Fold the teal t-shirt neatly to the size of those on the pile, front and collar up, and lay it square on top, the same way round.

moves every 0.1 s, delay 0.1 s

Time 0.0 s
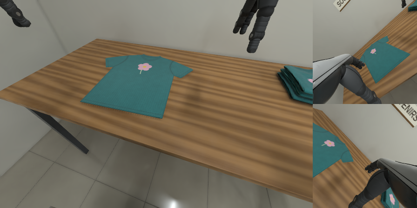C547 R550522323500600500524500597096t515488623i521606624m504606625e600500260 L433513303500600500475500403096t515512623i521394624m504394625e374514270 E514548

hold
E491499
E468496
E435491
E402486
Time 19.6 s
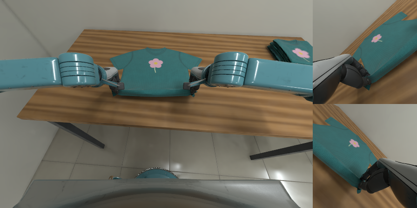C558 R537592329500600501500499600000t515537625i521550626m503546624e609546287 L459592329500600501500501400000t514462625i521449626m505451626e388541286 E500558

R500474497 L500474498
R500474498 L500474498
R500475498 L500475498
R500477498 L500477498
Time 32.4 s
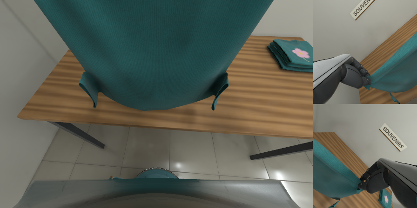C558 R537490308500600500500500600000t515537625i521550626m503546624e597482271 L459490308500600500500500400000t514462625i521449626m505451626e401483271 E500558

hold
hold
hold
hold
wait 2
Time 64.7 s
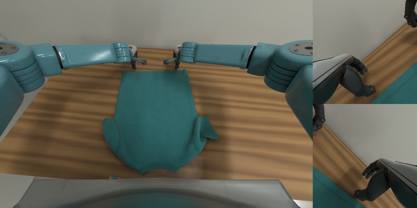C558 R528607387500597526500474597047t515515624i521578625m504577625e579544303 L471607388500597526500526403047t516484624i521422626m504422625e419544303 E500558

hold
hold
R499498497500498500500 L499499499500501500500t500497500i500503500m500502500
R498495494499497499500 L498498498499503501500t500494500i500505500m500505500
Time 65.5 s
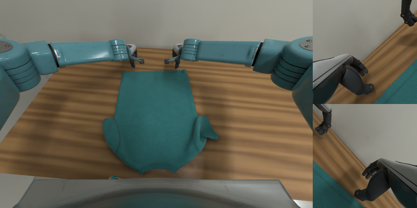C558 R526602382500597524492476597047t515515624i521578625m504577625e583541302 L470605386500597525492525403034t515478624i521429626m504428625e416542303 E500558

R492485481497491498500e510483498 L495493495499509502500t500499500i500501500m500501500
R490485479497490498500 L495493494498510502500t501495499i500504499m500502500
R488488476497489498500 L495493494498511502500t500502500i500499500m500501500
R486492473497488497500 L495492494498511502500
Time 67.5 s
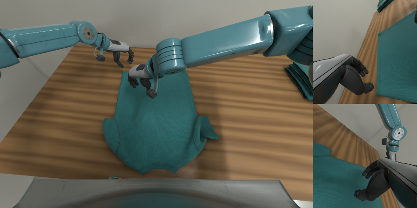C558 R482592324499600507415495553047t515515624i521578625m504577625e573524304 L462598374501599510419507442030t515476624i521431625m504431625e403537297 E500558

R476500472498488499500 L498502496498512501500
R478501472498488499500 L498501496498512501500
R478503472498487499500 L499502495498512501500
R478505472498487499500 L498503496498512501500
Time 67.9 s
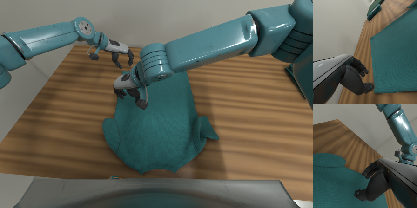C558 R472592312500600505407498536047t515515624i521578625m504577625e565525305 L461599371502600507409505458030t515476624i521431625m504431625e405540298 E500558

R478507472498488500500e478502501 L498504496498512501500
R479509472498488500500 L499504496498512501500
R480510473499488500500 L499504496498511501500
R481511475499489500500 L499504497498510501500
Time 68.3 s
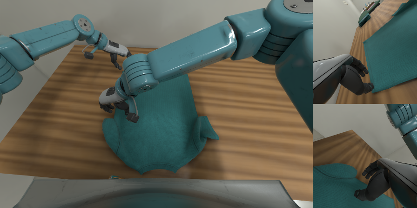C558 R463596300500600502402500518047t515515624i521578625m504577625e556526306 L460600369502600504403503475030t515476624i521431625m504431625e408543300 E500558

R484510478499490500500e484515500 L499504498499509501500
R486509481499492500500e488521500 L499503498499508501500
R488508484499493500500e490523499 L500503498499507501500
R490507486499494500500e493522499 L500503498499506501500
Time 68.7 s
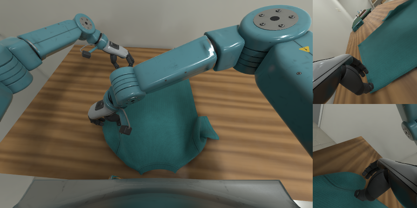C558 R456600291500600501400500505047t515515624i521578625m504577625e549534305 L460602368501600503401501487030t515476624i521431625m504431625e413544301 E500558

R492505490499496500500e494518499 L500503498499504501500
R494504493499497500500e495513499 L500502499499503500500
R497502496500498500500e498507499 L500500500
hold
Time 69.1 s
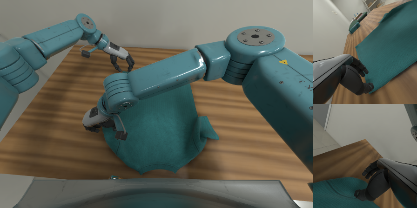C558 R454601288500600500400500500047t515515624i521578625m504577625e547540305 L460602368501600501400501492030t515476624i521431625m504431625e415544302 E500558

R500500500
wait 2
L500500500
R500501500 L500501500
R500503500e502506500 L500503500
R500506500e502513499 L500506500
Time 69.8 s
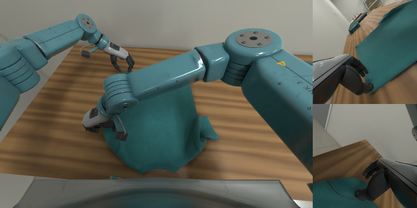C558 R454602288500600500400500500047t515515624i521578625m504577625e547541305 L460603368501600501400501492030t515476624i521431625m504431625e415545302 E500558

R500509500e502515498 L501508501
R500511500e502515498 L501509501
R500512500e502516498 L501510500
R500512500e502516498 L501511500
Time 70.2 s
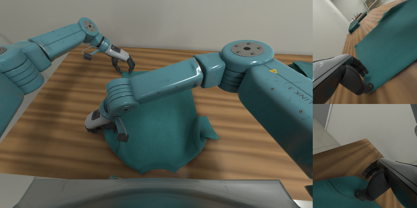C558 R454606288500600500400500500047t515515624i521578625m504577625e548548304 L460607368501600501400501492030t515476624i521431625m504431625e416547302 E500558

R500511500e501515497 L501510501
R500509500e501514497 L501509500
R500507500e502513497 L501507500
R500505500e501509498
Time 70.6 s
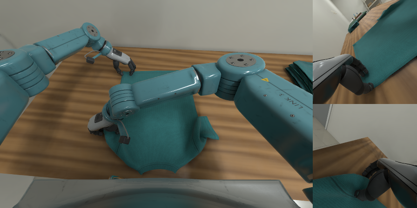C558 R454610288500600500400500500047t515515624i521578625m504577625e549554303 L461610368501600501400501492030t515476624i521431625m504431625e418549302 E500558

Lt500498500i500501500
L499502500t500494500i500503500m500502500
Lt501492498i500505499
Lt500493499m500503500
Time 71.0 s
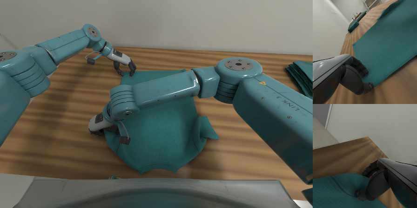C558 R454611288500600500400500500047t515516624i521578625m504577625e548554303 L461611368501600501400501492026t515473624i521432625m504432625e418549302 E500558

Rt500501500 L499502500500500501500t500497500i500503500
Lt500501501i500500501
Rt500503500i500498500m500498500 Lt500500501i500501500m500501500
Rt500505500i500495500m500496500 Lt501489497i500508498m500505499
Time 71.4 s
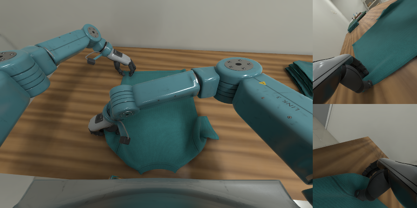C558 R454611288500600500400500500047t515516624i521578625m504577625e548554303 L461611368500600502400501492019t516469624i521435625m504434625e418549302 E500558

Re502508498 Lt502476491i500516495m500510497
Ri500495500m500496500 Lt503471487i499520493m500512496
Rt500504500i500496500m500496500 Li499516494m500509497
Ri500496500m500496500 Li499516494m501507498
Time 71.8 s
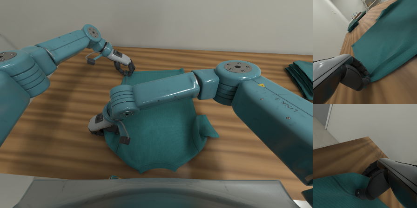C558 R454610288500600500400500500039t515519624i521572625m504573625e549556302 L461611368500600501400500492000t516457620i520442623m504442622e418549302 E500558

Rt500504500i500496500m500496500 Lt503479490
Rt500505500i500496500m500496500 Lt503478490i500518493m501507498
Ri500496500m500496500 Lt503477489m500508497
Rt500505500i500496500m500496500 Li499519492m500509496
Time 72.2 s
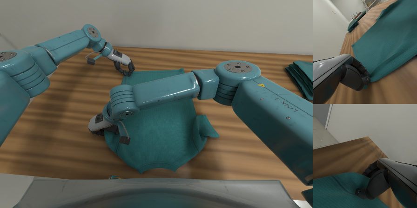C558 R454610288500600500400500500031t515521624i521567625m504568625e549556302 L460611368500600502400500492000t517457621i521443624m505443624e418549302 E500558

Rt500505500i500496500m500496500 Lt502476488i498519492m500510496
Rt500506500i500496500m500496500 Li498520491
Rt500506500i500495500m500496500 Lt503475487
Rt500506500i500495500m500496500 Li495518492m500508497
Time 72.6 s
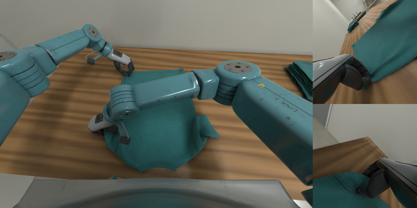C558 R454610288500600500400500500023t515525625i521563625m504563625e549556302 L460611368500600502400500492000t517456621i527446624m504447623e418549302 E500558

Rt500506500i500495500m500496500 Lt502476487i491515493
Rt501507499i500495500m500495500
Rt501507499i500495500m500495500 Lt503476487i493517492m501508496
Rt501507500i500495500m500495500 Lt506476488i500520491
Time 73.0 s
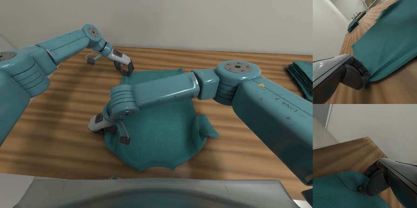C558 R454610288500600500400500500012t515530625i521557626m504558625e549556302 L460611368500600501400500492000t513455621i518444624m503446624e418549302 E500558

Ri500494500m500495500
Rt500505500i500494500m500495500
Rt500508499i500493498m500495500 Lt504476487
Rt500503499m500494500 Li495519491
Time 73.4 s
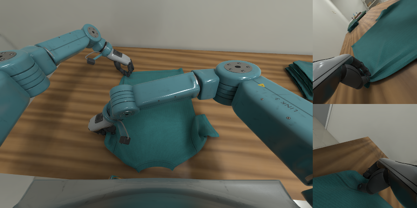C558 R454610288500600500400500500004t515533625i521551626m504553626e549556302 L460611368500600501400500492000t515454621i524446624m504446624e418549302 E500558

Rm500494499 Lm500510495
Rt502516495i499492497m500495497
Rt503530489i498485493m501493495
Rt505541481i497478488m501489493 Lt505475487i497520490
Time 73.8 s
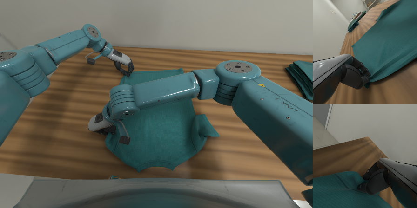C558 R454610288500600500400500500001t514533625i521547625m504549625e549556302 L461611368500600501400500492000t514454621i523446625m503446624e418549302 E500558

hold
Re501505498
Rm498489493
Li499521490
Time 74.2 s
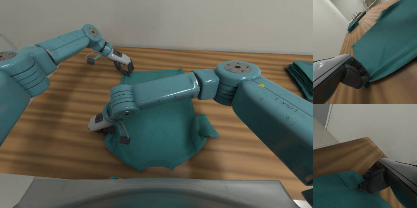C558 R454610288500600500400500500000t514534625i521548625m508550625e549557302 L460611368500600501400500492000t513454621i520445625m502446624e418549302 E500558

Re501506499
Lm502511495
hold
hold
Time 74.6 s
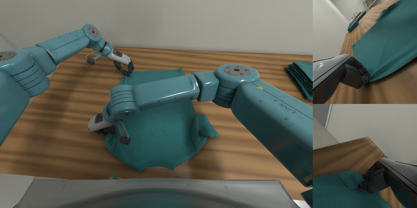C558 R454610288500600500400500500000t514535625i521548625m508550625e549558302 L461611368500600502400500492000t513454621i521446625m502446624e418549302 E500558

hold
Li498521490
hold
hold
Lt506474486i498521489
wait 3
R500500500 L500500500
R501496500e502504498 L500498500
R502492500e503506498 L500495500
R502490500e503504499 L501493500
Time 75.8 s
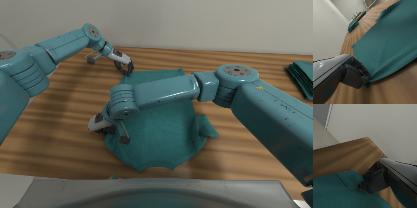C558 R454609288500600500400500500000t514535625i521548625m508550625e550560301 L461610368500600501400500492000t514454622i522446625m502446625e418548302 E500558

R503488500 L502493500501500500500
R505486500 L502492501
R507485501 L503491500
R508485500 L504491500
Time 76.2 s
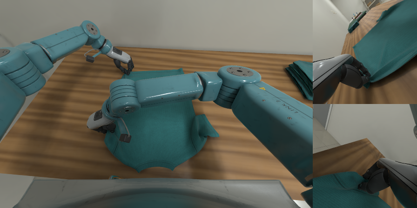C558 R456604288500600500400500500000t514535625i521548625m508550625e552558302 L461607368500600502400500492000t514454622i522446625m502446625e416546302 E500558

R509486501 L504492500
R509487501 L505493500
R510488500 L505493501
R511489500 L506493501
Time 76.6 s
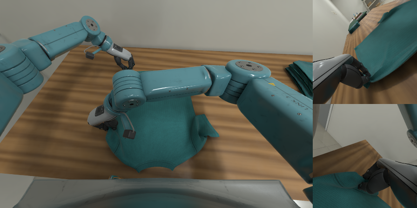C558 R460598288500600500400500500000t514535625i521548625m508550625e555555303 L463603368500600502400500492000t514454622i522446625m502446625e417545303 E500558

R512490501 L506494500e501493501
R512491501 L506494500501501500500
R513492501 L505495500
R513493501 L506496500
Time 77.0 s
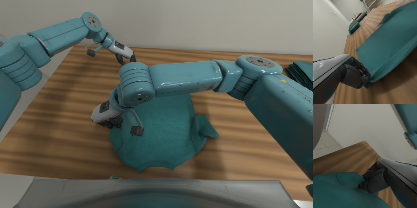C558 R465593289500600500400500500000t514535625i521548625m508550625e560553304 L466601368500600503400500492000t514454622i522446625m502446625e417542303 E500558

R514495501 L507497501
R514496501 L507497501
R514498501 L507498500
R513499500 L506499500
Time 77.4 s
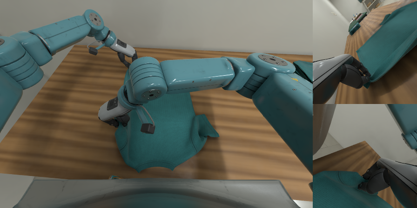C558 R471591289500600500400500500000t514535625i521548625m508551625e566552304 L468599369500600503400500492000t514454622i522446625m502446625e419542303 E500558

R512500500 L506500500
R510501500 L505501500501500500500
R507501501 L503501500
R504501500 L501501500
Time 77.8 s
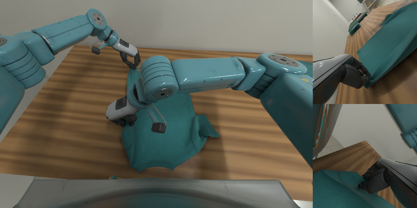C558 R476591289500600500400500500000t514535625i521548625m508551625e571552303 L471599368500600504400500493000t514454622i522446625m502446625e419542304 E500558

R502500500
R501500500
hold
hold
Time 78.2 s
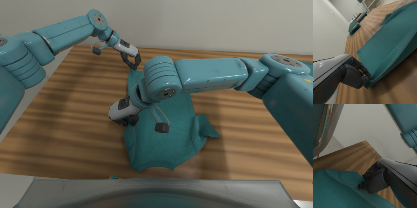C558 R477591289500600500400500500000t514535625i521548625m508551625e571552303 L471599369500600504400500493000t514454622i522446625m502446625e420542304 E500558

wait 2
R502501500500500501500 L501500500500500501500
R504502500500500503500 L502501500501500502500
R507503500500500504500 L503501500501500503500
R508504500500500505500 L503501500502500505500
R509505501500500506500 L505502500502500506500
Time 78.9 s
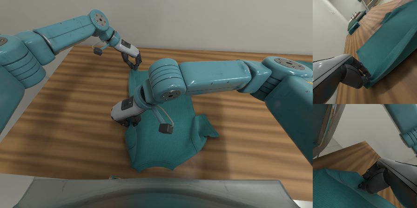C558 R479592289496600500400496500000t514535625i521548625m508551625e577555301 L472600369496600505400497492000t514454622i522446625m502446625e420541304 E500558

R511506501500500506500 L505503500502500507500
R511506501500500507500 L505503500502500507500
R510507500500500507500 L505503500503500507500
R510508501499500507500 L505503500503500507500
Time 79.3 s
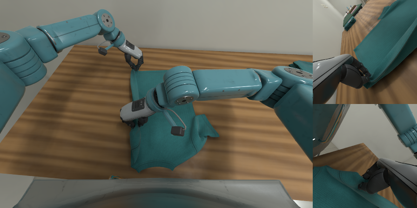C558 R483595290486599501401486500000t514535625i521548625m508551625e586560297 L473601369486599508401487492000t514454621i522446625m502446625e423539305 E500558

R509508501500500507500 L505503500502500507500
R509508500500500507500 L505504499501500507500
R508509500500500507500 L505505499502500507500
R507509500500500507500 L505506500502501507500
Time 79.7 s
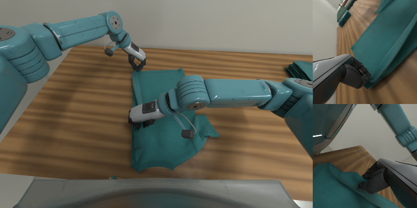C558 R486598290476597500403476500000t514535625i521548625m508551625e594564291 L475603368476596511403477492000t514454621i522446625m502446625e426538306 E500558

R507510500500500507500 L505506500501501507500
R507510500500500507500 L504505501501500507500
R507510500500500507500 L505505500502500507500
R506510500500500507500 L504506500502501507500e512495501
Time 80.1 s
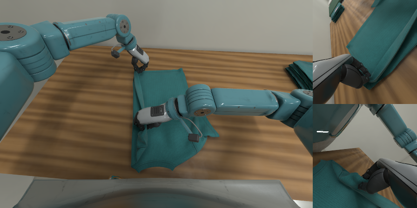C558 R489602290465594500406465500000t514535625i521548625m508551625e600567285 L477605369466593513406467492000t514454621i522446625m502446625e431537306 E500558

R505509501500500506500 L503505500502501506500
R503507501500500504500 L503504500501500504500
R502505500500500502500 L502503500500500503500
R501503500500500501500
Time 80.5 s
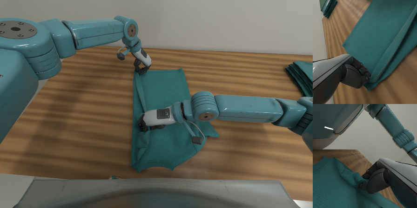C558 R490605290458591501409458500000t514535625i521548625m508551625e603569282 L478607369459590515409460492000t514454621i522446625m502446625e435536307 E500558

hold
hold
hold
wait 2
R499497500
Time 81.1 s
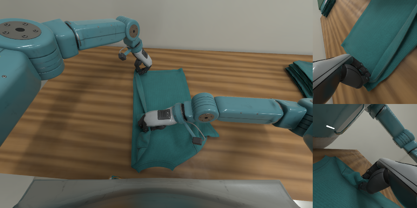C558 R490606290458591501409458500000t514535625i521548625m508551625e604569282 L478607369458590515409459492000t514454621i522446625m502446625e436536307 E500558

R497494499 L499499500
R496492499 L499498500
R495492500 L499498500
R494495500 L499499500
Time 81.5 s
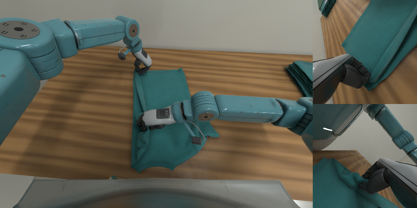C558 R489603290458591501409458500000t514535625i521548625m508551625e602568283 L478606369458590515409459492000t514454621i522446625m502446625e435536307 E500558

R494499500
R495503500 L499500500
R495505499 L499501500
R496506499
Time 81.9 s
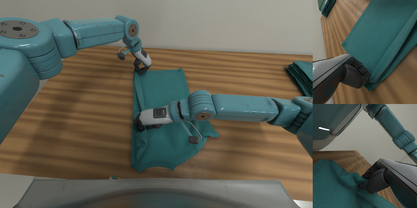C558 R486604290458591501409458500000t514535625i521548625m508551625e600570284 L477606369458590515409459492000t514454621i522446625m502446625e435536307 E500558

R497506500 L499501500
R498504500
hold
hold
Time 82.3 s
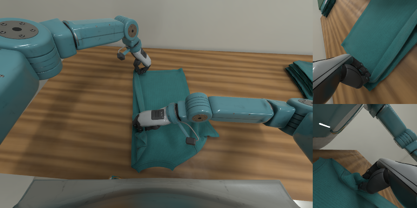C558 R486605290458591501409458500000t514535625i521548625m508551625e599571284 L477607369458590515409459492000t514454621i522446625m502446625e435536307 E500558

hold
Rt504533485i498481491m497491495 L500500500500500499500t505479489i497517491m502508495
R500499500500500498500t502511495i500505500m497505499 L500500501500500498500t503498498i498501497m501495499
R500499500500500496500t501486500i500525502m498521501 L500499501500499496500t501522503i499484501m501483501
R500498500500500495500t501475500i500530501m499531501 L500498500500499495500t500531503i497479501m501479501
R501498500500500495500t501469500i500526499m499527500e496493507 L500498500499499495500t501533503i498476501m501480501
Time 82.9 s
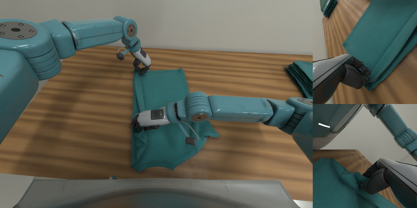C558 R486605290461592500408461500014t515532624i521561627m505563626e598570285 L477606369462591515408463491010t515462623i523438625m503436625e432537306 E500558

R501497500500500495500t500483499i500516498m499515499 L500499500499500495500t500517501i498487500m501489500
R501498500500500495500t500495499i500507499 L500499500499500495500t500505500i499495500m500496500
R500498500500500495500m500501500 L500498500500499495500i500501500
R500498500500500495500 L500498500500499495500
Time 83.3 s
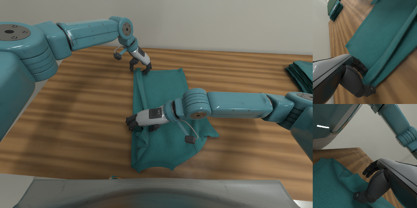C558 R486604290468595501405468500058t515510624i521583625m504583625e596568288 L477606369469594514405470491049t516485625i521421626m504422625e430537306 E500558

R500498500500500495500 L500499500499499494500
R500498500500500495500 L500499501499499494500
R500498500500500495500 L500498500500500495500
R500498500500500496500 L500499500500500496500
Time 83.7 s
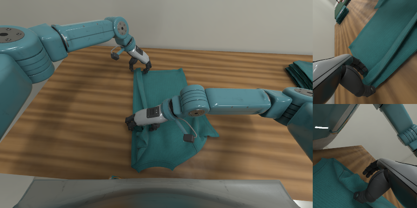C558 R487604290476597500403476500058t515511624i521583625m504583625e593566291 L478605369476596513403478490048t516485624i521422626m504422625e427539306 E500558

R500499500500500497500
L500500500499500499500
hold
hold
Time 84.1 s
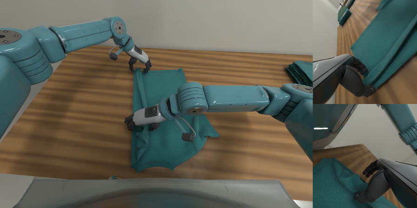C558 R487603290479598500402479500058t515511624i521583625m504583625e592565291 L478605369479597512402481490048t516485624i521422626m504422625e426539305 E500558

R499499501500500498500 L500499499500500498500
R498498501500500496500 L500498497499500496500
R496497501500500494500 L499497495498499494500
R496497502500500492500 L499497494497499492500
